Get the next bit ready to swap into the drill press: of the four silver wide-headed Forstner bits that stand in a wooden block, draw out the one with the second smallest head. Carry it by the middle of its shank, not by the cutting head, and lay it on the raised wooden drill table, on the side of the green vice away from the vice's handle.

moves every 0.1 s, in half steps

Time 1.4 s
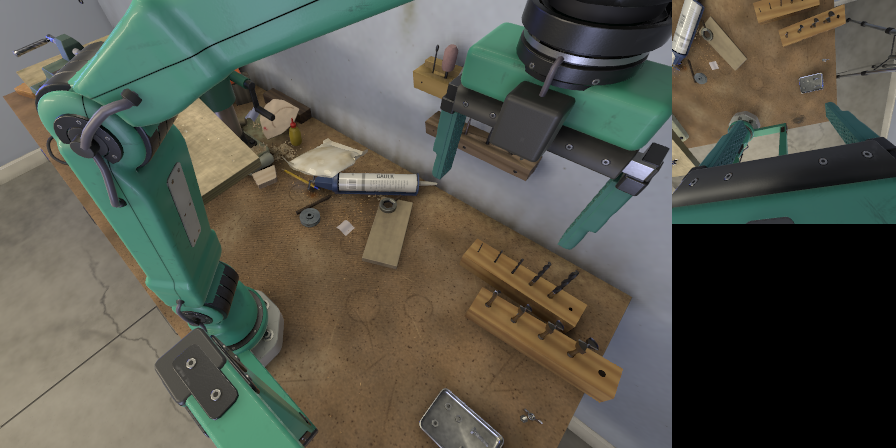C553 R534559299500600500571500430110

R500500500500500500460
R504512502500504498460
R509530505499512492460
R517552508499522486460
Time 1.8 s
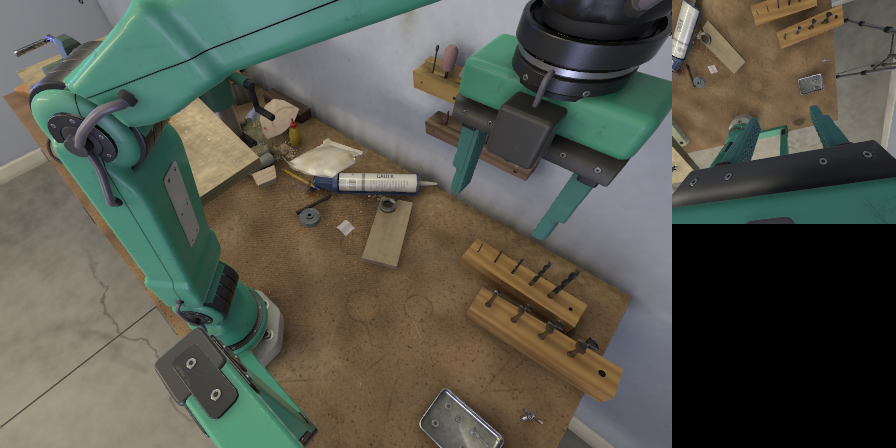C553 R535562300502600500569498427060

R523570510500530482460
R531584513502534478468
R536592515504536476500
R540596514505536473500
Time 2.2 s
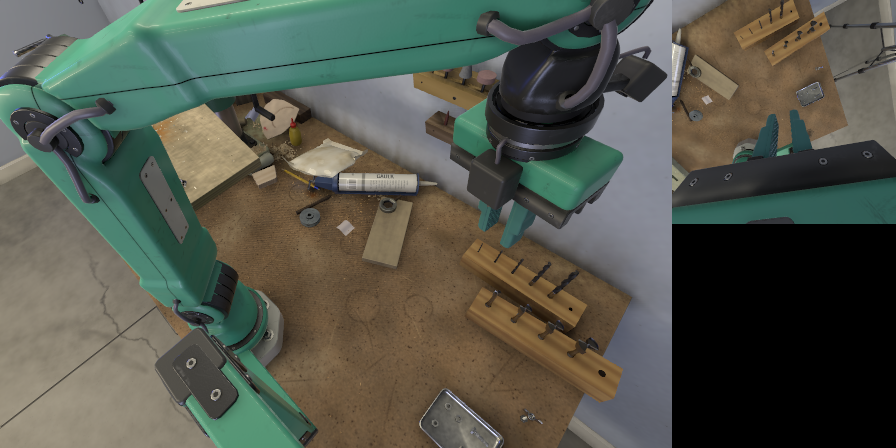C553 R540576302515599499552491415018

R544600514505536473500
R548604516507536473500
R550606515509534473500
R554610517511534471500
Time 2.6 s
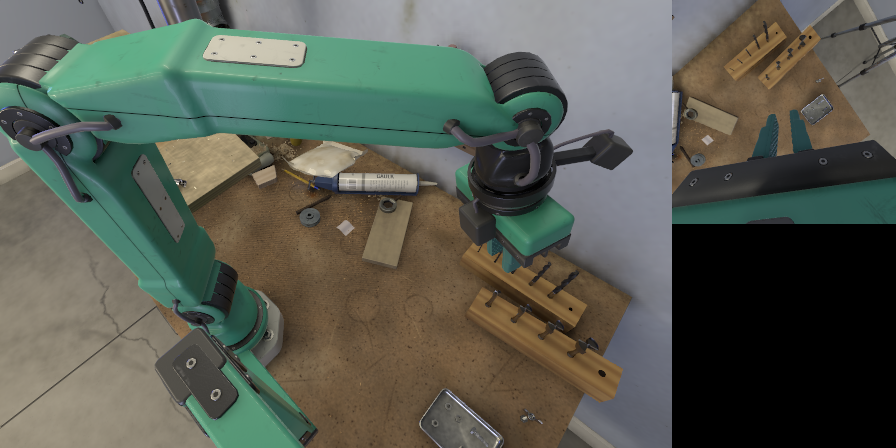C553 R549594304530595499531489406018

R556612517513532471500
R558614517513530471500
R560614516513526471500
R560614514513522471500
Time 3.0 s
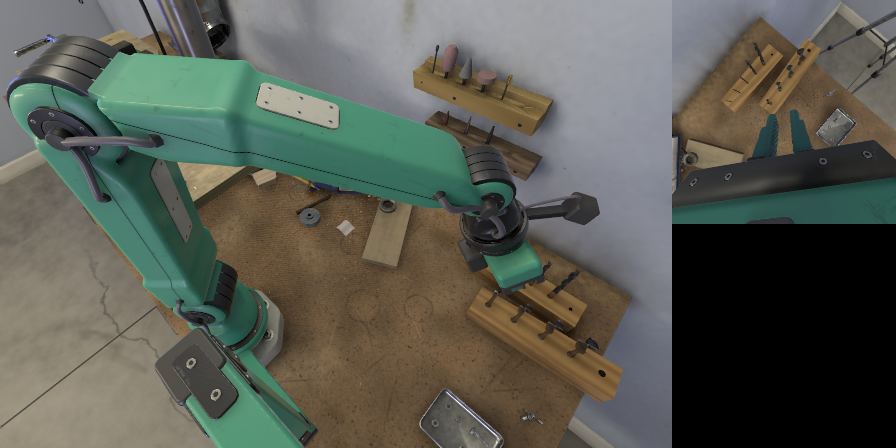C553 R559614307546589499512492401018

R560616514513520471500
R555612513513518473500
R549606511512514475500
R539594508508508479500
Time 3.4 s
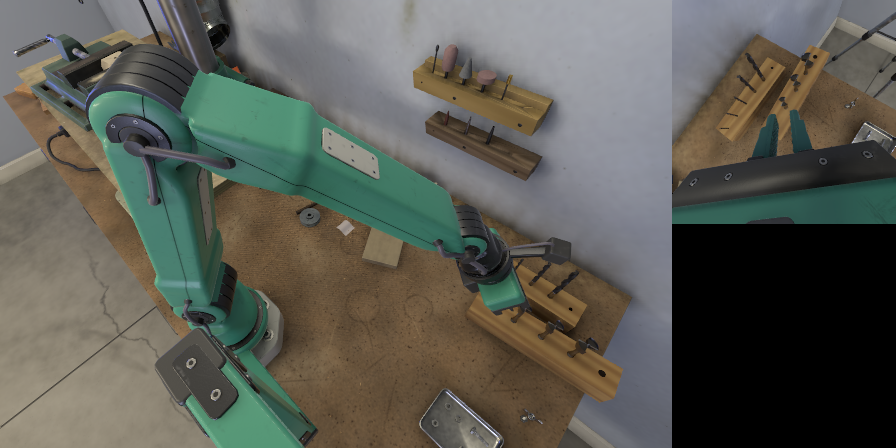C553 R568633309559580500501499400018

R529578505504504483500
R516552502503502488500
R508528501
hold
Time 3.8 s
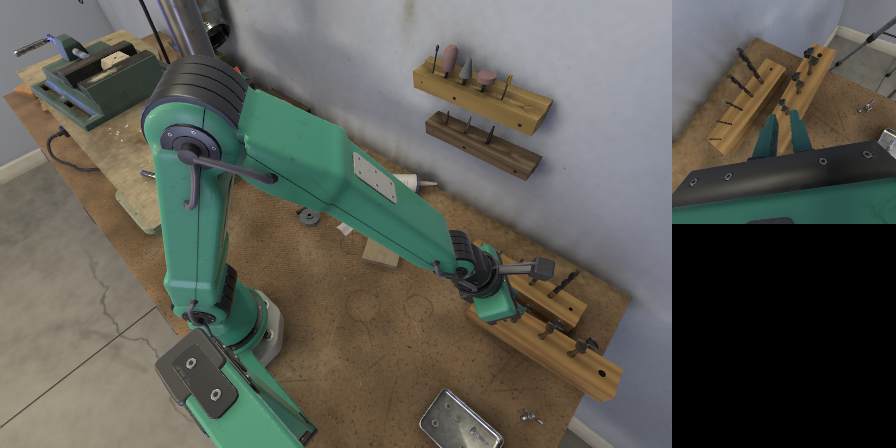C553 R571641309565576500500500400018

hold
hold
R500502500
R498516500
R496534500
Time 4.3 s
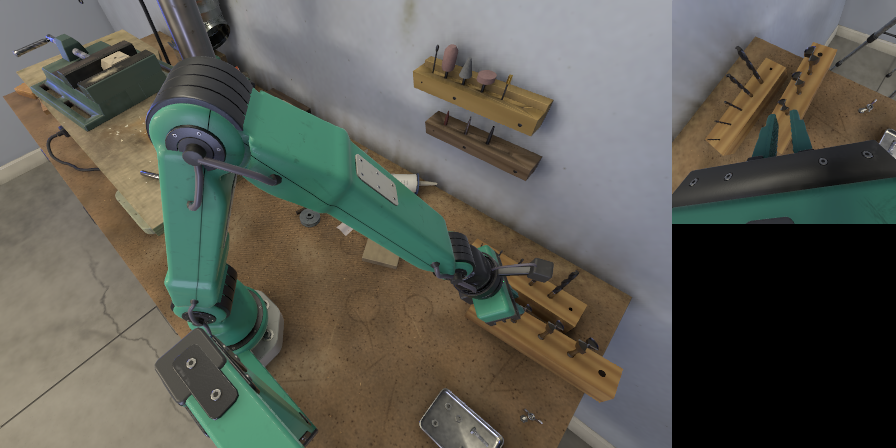C553 R571643309565576500500500400018

R498550500500500498500
R504560500500500496500
R512560499499500492500
R520556500499500490500
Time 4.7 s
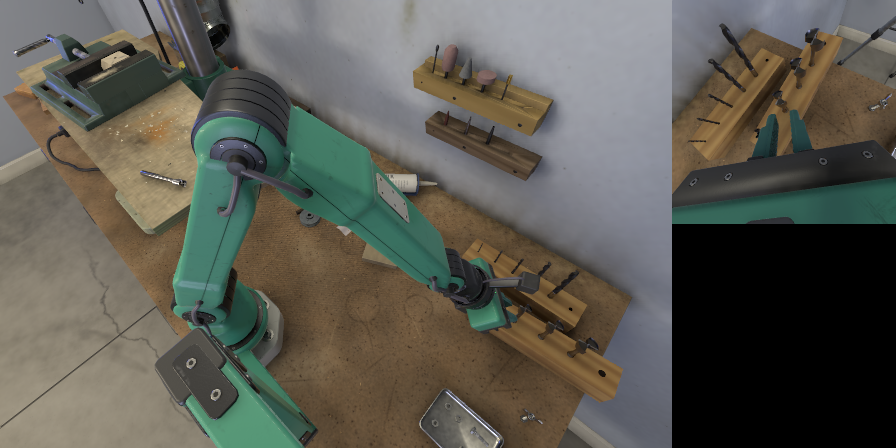C553 R572653309567574500500500400018

R524546500499500490500
R526536501501500490500
R526524501501500492500
R522518500499500492500
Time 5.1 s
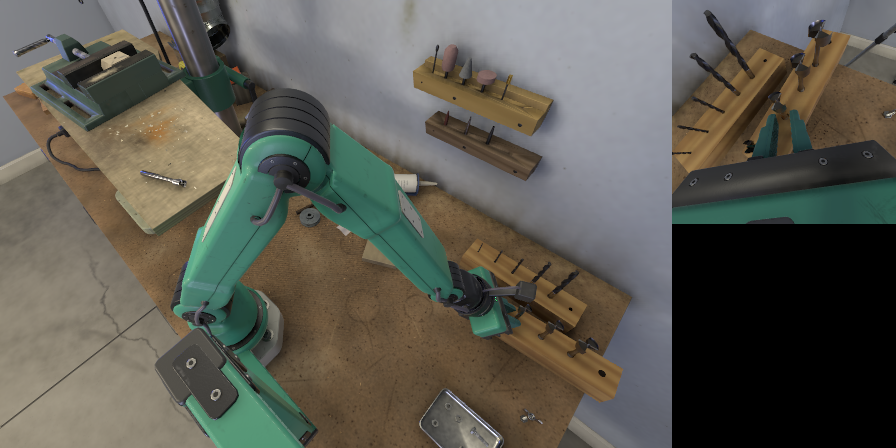C553 R576659309571571500500500400018

R514510501500500496500
hold
hold
R500500500500500500482
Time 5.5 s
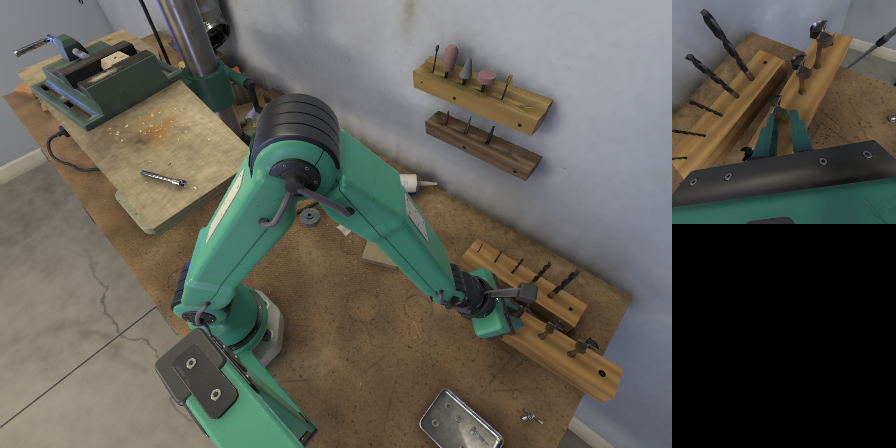C553 R577660309572570500500500400018

hold
hold
hold
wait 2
R500488500
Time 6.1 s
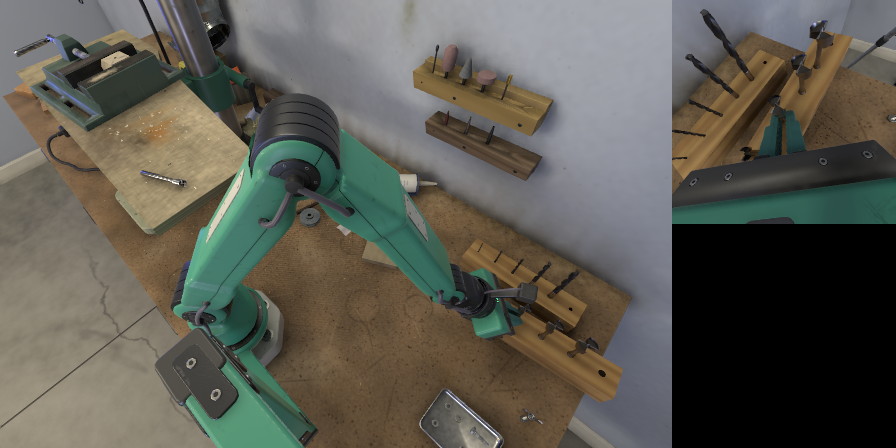C553 R577660309572570500500500400008

R500472500
R500450500
R500434500
R500418500
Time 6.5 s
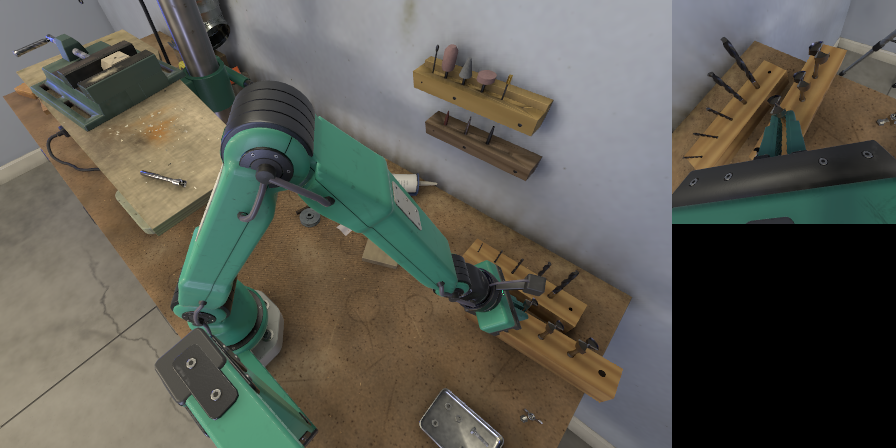C553 R577651309572570500500500400008

R500408500
R500410500
R500422500
R500448500
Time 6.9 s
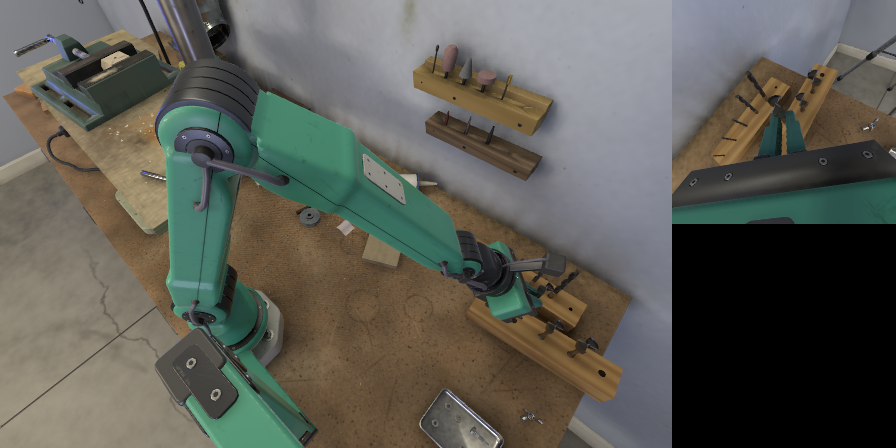C553 R577636309572570500500500400008

hold
hold
hold
hold
R485478513500498504500
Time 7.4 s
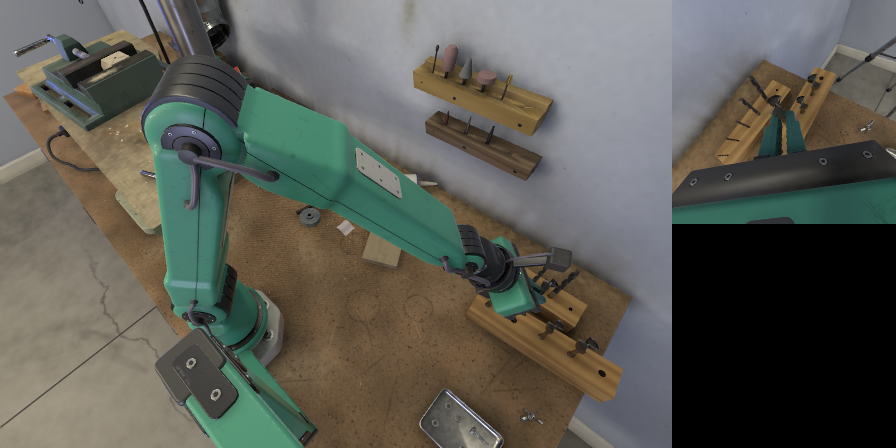C553 R577634309572570500500500400008

R466454527499494510500
R446430549500488518500
R434422565498484522500
R425420580499482526500
